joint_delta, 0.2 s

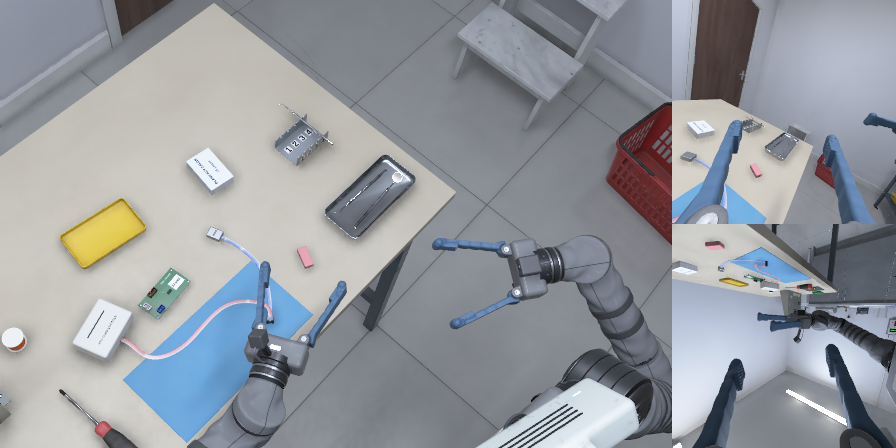R joints -26 34 41 142 -83 75 -79, 334 -234 248, 48 87 -7, -86 46 -20, 124. L joints 67 45 -91 126 -25 -30 -64, 504 -55 205, 54 -84 0, -83 -54 14, 124. Camera 126 357 1466, 30 -37 -88, -64 -76 10

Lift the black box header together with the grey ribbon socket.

L493488440496600358452500
